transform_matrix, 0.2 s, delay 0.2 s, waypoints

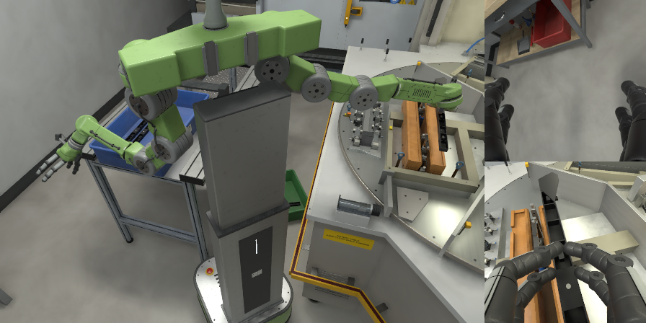R -89 -928 1123, 43 -69 -59, -85 -52 0, 0, tips 18 -9 143, 18 6 142, -18 19 146, -18 -19 146. L 415 595 1002, 6 70 -71, 60 -59 -54, 126, tips 18 74 147, 18 -74 147, -18 -74 147, -18 74 147. Camera -792 308 1918, 67 -30 -68, -44 -90 -4
right matrix: 0.304 -0.852 0.425 -0.089 -0.502 -0.523 -0.689 -0.928 0.810 -0.004 -0.587 1.123; gripper: 0.000; thumb: 0.018 -0.009 0.143; index: 0.018 0.006 0.142; middle: -0.018 0.019 0.146; ring: -0.018 -0.019 0.146
left matrix: 0.799 0.598 0.061 0.415 0.391 -0.594 0.704 0.595 0.457 -0.538 -0.708 1.002; gripper: 0.126; thumb: 0.018 0.074 0.147; index: 0.018 -0.074 0.147; middle: -0.018 -0.074 0.147; ring: -0.018 0.074 0.147

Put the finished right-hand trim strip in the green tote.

right matrix: 0.305 -0.852 0.425 -0.085 -0.502 -0.523 -0.689 -0.930 0.809 -0.004 -0.587 1.125; middle: -0.018 0.006 0.142; ring: -0.018 -0.007 0.142
left matrix: 0.800 0.597 0.061 0.415 0.391 -0.594 0.703 0.595 0.456 -0.539 -0.708 1.002
